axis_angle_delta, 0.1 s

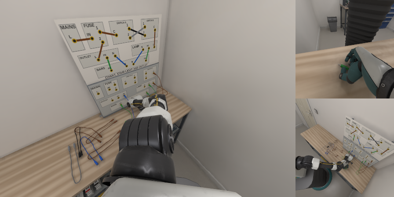R 10 -588 20, -53 -9 -84, -16 99 -1, 11, tips 18 28 107, 18 65 107, 6 43 74, -10 40 66, -22 39 59. Base. Head -84 43. Camera -3 -90 749, 8 -73 -68, -99 -10 0

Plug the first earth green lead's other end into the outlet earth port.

position: 0.0 0.0 -0.3; rotation: 0.58 -0.36 0.73 0.8; gripper: 1.2; thumb: 0.0 0.0 0.0; index: 0.0 0.0 0.0; middle: 0.0 0.0 0.0; ring: 0.0 0.0 0.0; little: 0.1 0.0 0.0
base: 0.0 0.0 0.0
head: 0.1 0.0
